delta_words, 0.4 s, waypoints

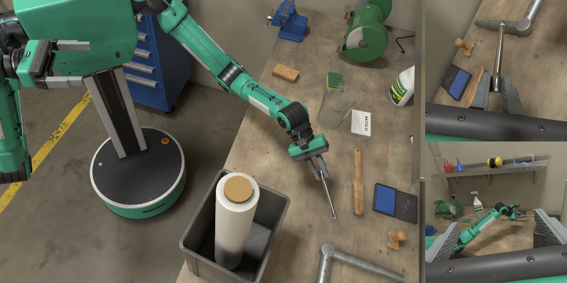R -298 495 555, 99 7 9, 9 -3 -100, 110. L 341 878 474, 48 62 -62, -79 61 0, 17. Camera 1046, 0 83 56, 100 0 0

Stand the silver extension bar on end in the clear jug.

R right 0 tipaway 0 L right 68 up 74 away 115 tipaway 23 cw 7 tipright 16 close 16
